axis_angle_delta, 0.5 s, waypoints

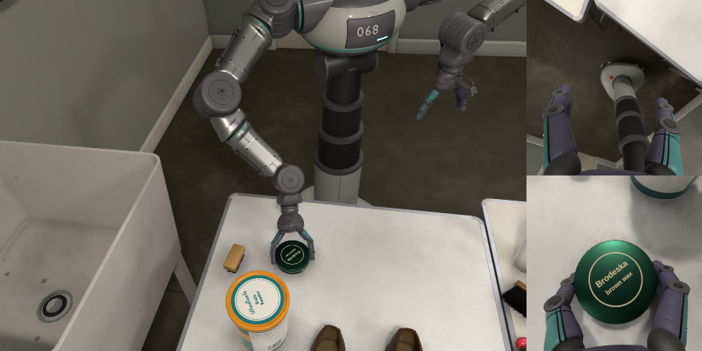R 394 -278 14, 61 -15 -78, -18 -98 5, 72, tips 0 -41 97, 8 43 97, -8 42 97. L 276 97 220, 0 0 -100, 0 -100 0, 83, tips 0 50 96, 8 -49 97, -8 -49 97. Camera 868 -416 766, -69 13 -71, 27 96 -8

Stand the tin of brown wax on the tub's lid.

right position: 0.4 -0.4 4.1; rotation: -0.98 -0.21 -0.05 0.7; gripper: 5.4; thumb: 0.0 1.7 0.0; index: 0.0 -1.7 0.1; middle: 0.0 -1.6 0.1
left position: 0.0 0.0 0.0
